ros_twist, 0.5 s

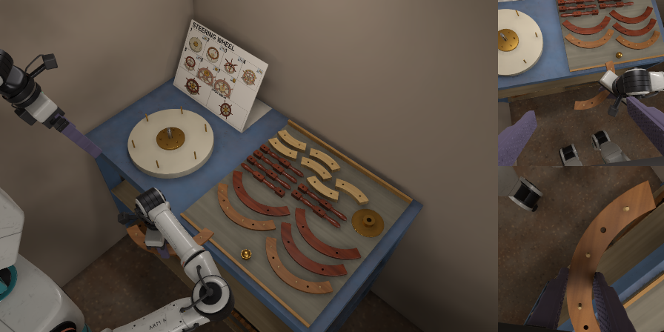R 426 -126 128, 0 0 -100, 86 51 0, 36. L 418 51 529, 27 -25 -93, -23 -95 19, 128. Base. Camera 72 -647 1311, 51 32 -80, 54 -84 0

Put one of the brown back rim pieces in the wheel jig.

right_twist: {linear: {x: 0.000, y: 0.001, z: -0.001}, angular: {x: 0.00, y: 0.00, z: 0.00}}
right_gripper: {position: 0.026}
left_twist: {linear: {x: 0.000, y: 0.002, z: 0.000}, angular: {x: 0.00, y: 0.00, z: 0.00}}
left_gripper: {position: 0.128}
cmd_vel: {linear: {x: 0.000, y: 0.000}, angular: {z: 0.322}}
